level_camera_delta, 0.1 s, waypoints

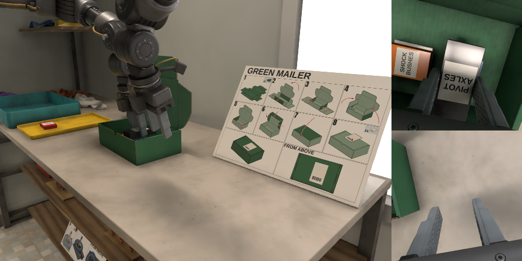R -86 214 712, 17 93 32, 64 14 -75, 40. L -178 280 921, 12 99 12, 64 1 -77, 41. Base. Camera 354, 0 29 96, 100 0 0

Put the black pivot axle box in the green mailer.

R499500500500500500500 L499516500500500499510 B500500500
